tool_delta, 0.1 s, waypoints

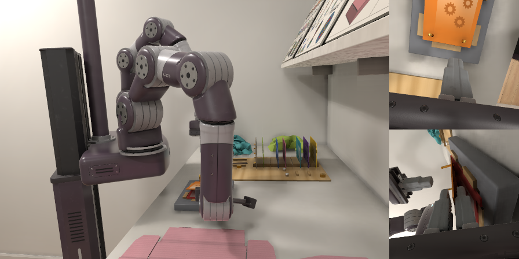R 31 306 835, 1 19 98, -4 98 -19, 12. L 19 257 984, -5 97 -25, -98 0 20, 0. Base. Camera 356, -1 16 99, 100 6 0

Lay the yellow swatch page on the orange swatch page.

R500501500501500500500 L500500500 B501500500
